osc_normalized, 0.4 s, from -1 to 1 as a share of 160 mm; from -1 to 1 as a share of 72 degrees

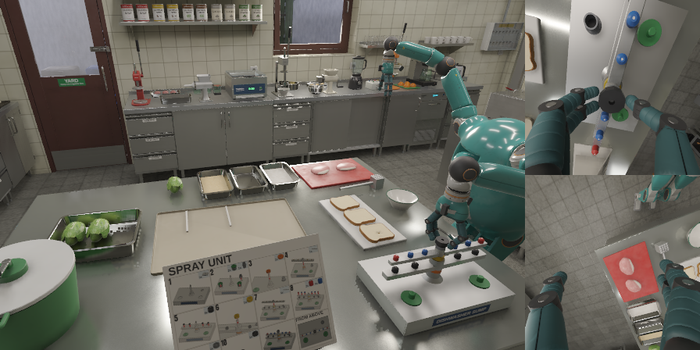R 386 -456 442, 0 0 -100, 0 100 0, 126, tips 0 -75 146, 12 74 147, -12 74 147. L 462 547 202, 0 0 -100, -49 87 -1, 36, tips 0 27 145, 12 -26 146, -12 -26 146. Base. Camera 973 1376 812, 4 -90 -44, -100 -4 0

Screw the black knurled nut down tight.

[0.000, 0.000, 0.000, 0.000, 0.000, 0.000, -1.00, 0.000, 0.000, 0.000, 0.000, 0.000, 0.000, 0.000, 0.000, 0.000, 0.000, 0.000, 0.000, 0.000, 0.000, 0.000, 0.79, 0.000, -0.146, -0.059, 0.000, 0.107, -0.034, 0.000, 0.104, -0.035, 0.000, 0.000, 0.000]
